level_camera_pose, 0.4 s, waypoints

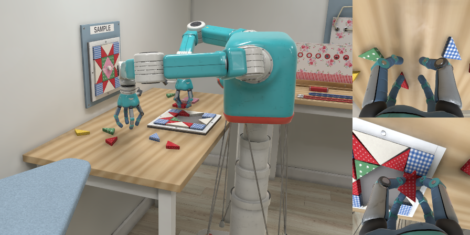R 40 478 1675, 1 100 0, 77 0 64, 29, tips 0 -24 122, 18 0 121, 0 19 121, -23 0 122. L -181 478 1396, 0 100 1, 93 0 36, 47, tips 0 30 123, 30 0 123, 0 -31 123, -30 0 123. Base. Camera 535, 0 31 95, 100 -1 0
R510619669501600500577500564029t500500500i500500500m500500500r500500500 L455620599500600501593500536047t500500500i500500500m500500500r500500500 B500500500

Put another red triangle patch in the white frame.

R523622654501600500538500592014t500524486i478495488m495477486r533496479 L440623585500600500582500557047r501500499
